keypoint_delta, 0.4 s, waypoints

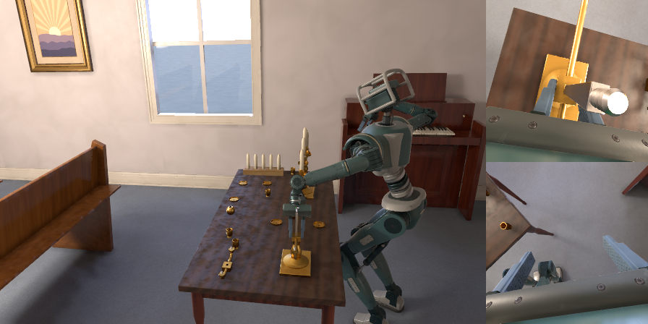R 751 649 2366, -32 91 27, 64 0 77, 110. L 187 796 1322, -8 87 -49, -99 0 16, 34. Base. Camera 930, -1 34 94, 100 3 0

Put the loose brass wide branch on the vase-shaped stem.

R501500500 L501507501533500494466500505 B500500500
